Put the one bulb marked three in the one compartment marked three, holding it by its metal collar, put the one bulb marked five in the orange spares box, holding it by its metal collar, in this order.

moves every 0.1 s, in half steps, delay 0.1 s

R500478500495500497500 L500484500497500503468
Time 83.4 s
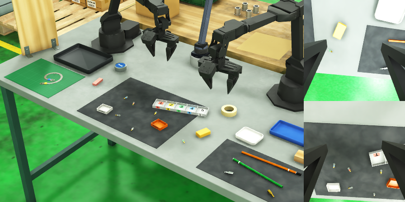C533 R498745710499600501583501444066 L548735628501600501582499443066

L483492493497490505500
L458504482496476506500
L435520475496464506500
L422536474497458505500
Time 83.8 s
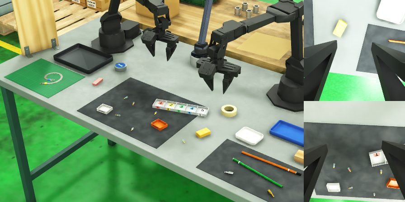C533 R498745710499600501583501444066 L544737626500600500588500452034

L420544474497456505500
L422548475497454505500
L424550475498454507500
L428552474498454507500
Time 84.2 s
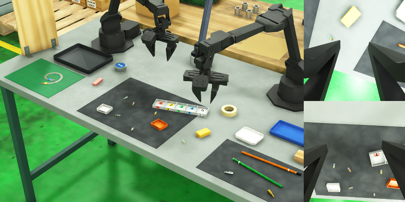C533 R498745710499600501583501444066 L533746622500600500597500477034

L430554475497454505500
L432556474497454505500
L435560477497454505500
L439562476497454505500
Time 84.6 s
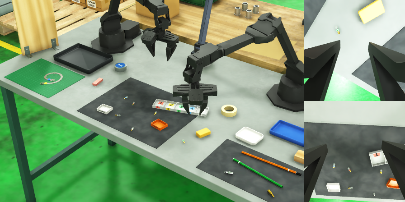C533 R498745710499600501583501444066 L524757619500600500600500503034

L444566479497454505500
L451566480497454505500
L462566487497462505500
L477564493499478503500
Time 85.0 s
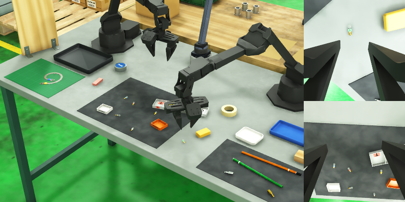C533 R498745710499600501583501444066 L517770616500600500596500528034

L487546498498490501500
L494526500
hold
hold
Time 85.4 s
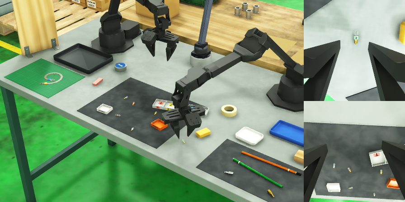C533 R498745710499600501583501444066 L516776616500600500595500532034

L498496501499500503486
L501506497499498503500
L503516495499496503500
L503520495
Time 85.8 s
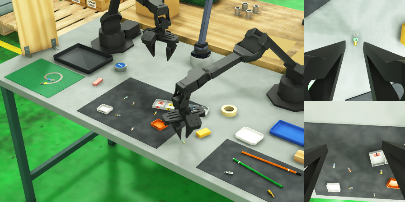C533 R498745710499600501583501444066 L516778616500600500595500533020

L503524495499496503500
L501522497500496500500
L502520499
L500512500
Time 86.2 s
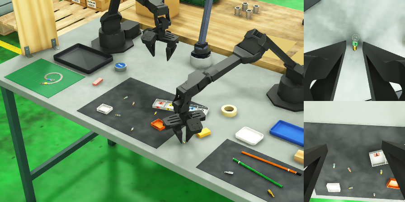C533 R498745710499600501583501444066 L517782616500600500594500534019

hold
hold
L500504500500498500487
L499500498
L502500499500500500500
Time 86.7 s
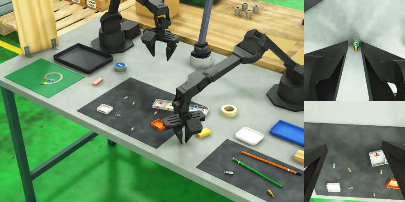C533 R498745710499600501583501444066 L516782616499600500594501535007

hold
L502500499500500500497
hold
hold
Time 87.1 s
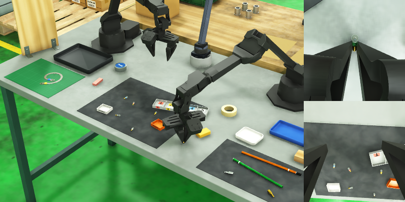C533 R498745710499600501583501444066 L516782616499600500594501535005

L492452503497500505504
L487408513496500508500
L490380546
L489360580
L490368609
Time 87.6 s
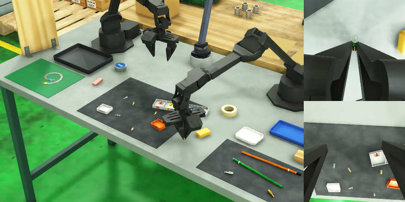C533 R498745710499600501583501444066 L516775621500600500594500535005

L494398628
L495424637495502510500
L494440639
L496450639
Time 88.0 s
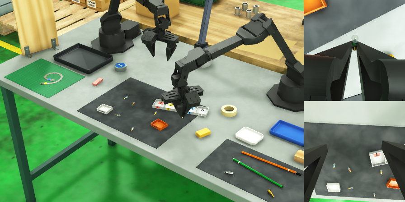C533 R498745710499600501583501444066 L516767641500600500594500535005

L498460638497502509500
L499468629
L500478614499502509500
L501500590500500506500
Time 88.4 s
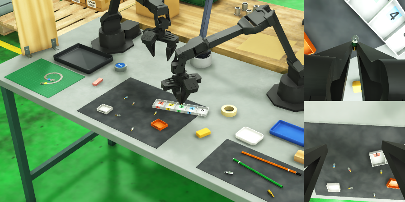C533 R498745710499600501583501444066 L516768662500600500594500535005

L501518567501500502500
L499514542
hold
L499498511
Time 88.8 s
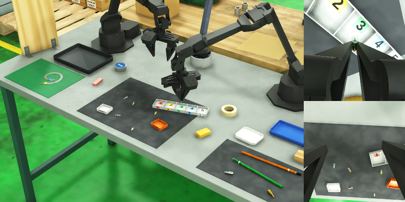C533 R498745710499600501583501444066 L517772670500600500594500535005

R501476497
hold
hold
L499510498499500503500
L503526495
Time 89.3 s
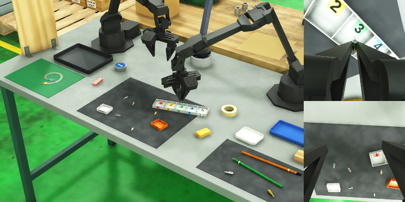C533 R498745710499600501583501444066 L517772670500600500594500535005

L503538495
L502540493
L500534494
L498526494
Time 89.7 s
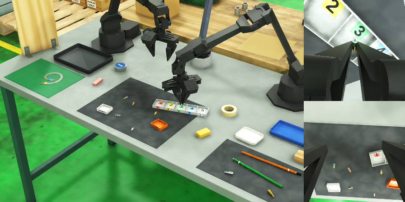C533 R498745710499600501583501444066 L517778670500600500594500535005

hold
hold
hold
hold
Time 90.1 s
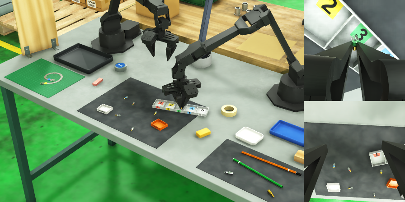C533 R498745710499600501583501444066 L517781670500600500594500535005

L499498496501502502510
hold
hold
hold
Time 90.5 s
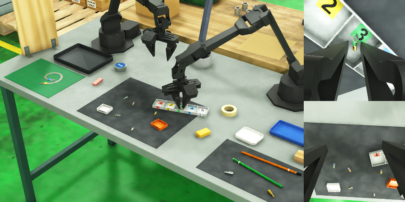C533 R498745710499600501583501444066 L517781670500600500594500534015

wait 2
L491454491497500505500
L480416484495504510500
L461406471487514511500
L441410461479524513500
L425420453473532515500
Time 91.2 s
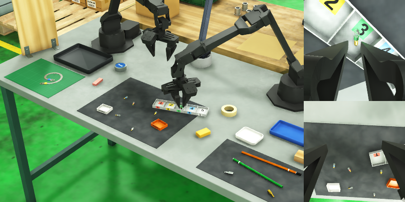C533 R498745710499600501583501444066 L515776667500600497595501530015

L420438449470536516500
L414458444470538516500
L411466441470536518500
L408470438472536522500
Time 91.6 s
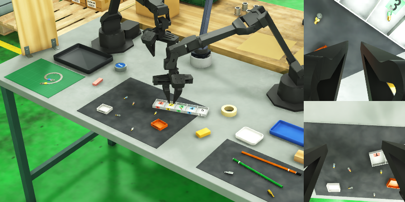C533 R498745710499600501583501444066 L504768659492598483599510510015

L408474438472536524500
L410478437472536524500
L410482437472536524500
L408486438473536526500
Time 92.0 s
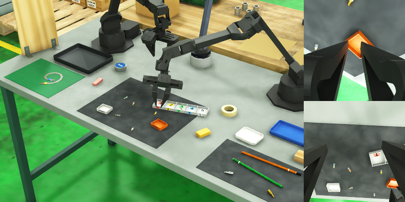C533 R498745710499600501583501444066 L491767651478594472597520488015

L406492439473536528500
L409498442476536529500
L415506446480532528500
L430514456485522520500
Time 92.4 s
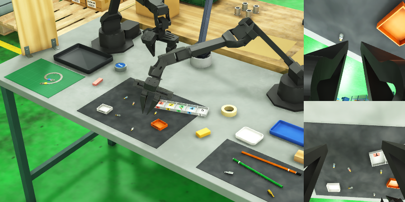C533 R498745710499600501583501444066 L478769642461586467590528466015

L448518465
L467510477
hold
hold
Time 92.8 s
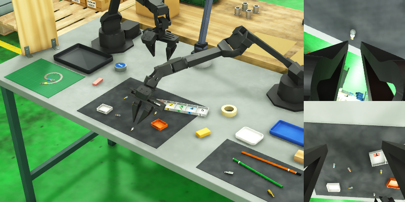C533 R498745710499600501583501444066 L472775637455583466586530459015

hold
L478482491498506507500
L470490487499510509500
L467496484499510509500
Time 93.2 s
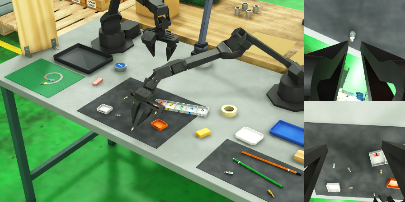C533 R498745710499600501583501444066 L471776637454583467585530457015

L471496482499508509500
L478496486498504507500
L484494491
L487490494
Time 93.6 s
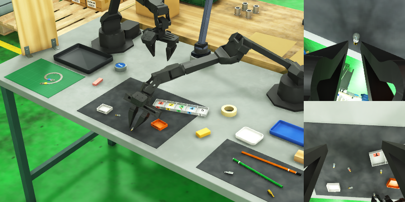C533 R498745710499600501583501444066 L468779635452582469583531454015

hold
L492488494
L492488494499500503500
hold
hold
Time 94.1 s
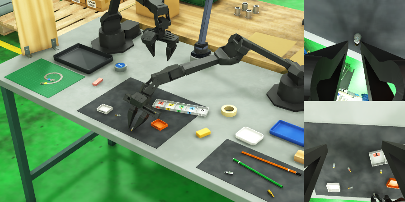C533 R498745710499600501583501444066 L467779635452582469583531454015

L494488496499500503491
hold
L494486496
L494486496499500504497
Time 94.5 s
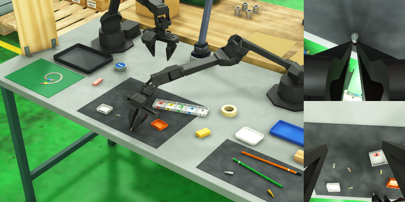C533 R498745710499600501583501444066 L467780635452582469583531454005

hold
hold
L494486496499500504505
hold
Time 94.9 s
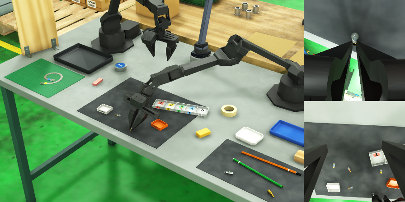C533 R498745710499600501583501444066 L467780635452582469583531454005

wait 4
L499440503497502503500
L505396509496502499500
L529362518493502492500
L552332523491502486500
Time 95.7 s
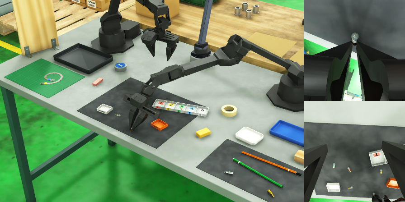C533 R498745710499600501583501444066 L469779636456584469584527454005

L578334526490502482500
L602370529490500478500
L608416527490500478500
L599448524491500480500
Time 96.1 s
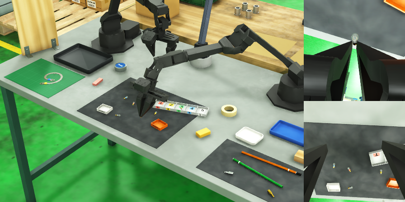C533 R498745710499600501583501444066 L482766640469589467587513453005

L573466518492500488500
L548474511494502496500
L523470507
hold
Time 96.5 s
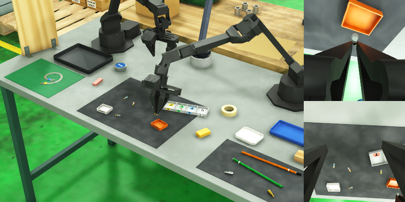C533 R498745710499600501583501444066 L494768643480591465588501452005

hold
hold
L491476492497500509500
L490508484497500505500
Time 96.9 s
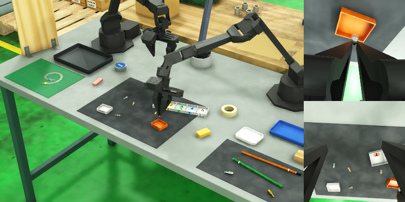C533 R498745710499600501583501444066 L495770643480591465588500452005

L492534482499498503500
L497556484499498498500
L498552488
L497536492
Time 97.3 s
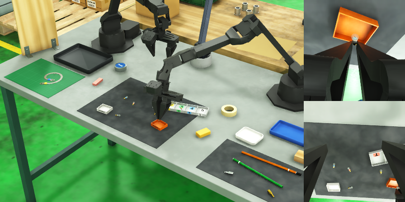C533 R498745710499600501583501444066 L494776641481591464588500452005

hold
hold
hold
L501498496
